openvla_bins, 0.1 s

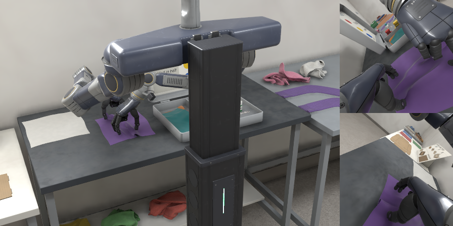R -179 68 1871, 3 90 44, -93 19 -31, 61, tips 15 9 125, 24 85 126, 6 85 125, -10 40 66, -21 39 59. L -249 9 2000, 4 89 45, -93 20 -31, 66, tips 15 -6 124, 24 -87 125, 6 -87 125, -10 -40 66, -22 -39 60. Base. Camera 924, -3 -89 -45

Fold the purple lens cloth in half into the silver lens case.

129 128 128 128 128 128 163 128 128 128 128 128 128 128 128 128 128 128 128 128 128 128 128 129 128 128 128 128 176 128 128 128 128 128 128 128 128 128 128 128 128 128 128 128 128 128 128
